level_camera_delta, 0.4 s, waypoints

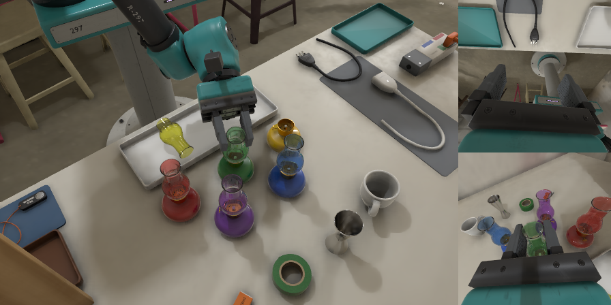R -5 478 366, 20 31 -93, -98 0 -22, 32. L 162 363 710, 0 100 0, -89 0 -46, 94. Camera 599, -3 82 58, 100 3 0

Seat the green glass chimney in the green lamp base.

R498502510484500497468
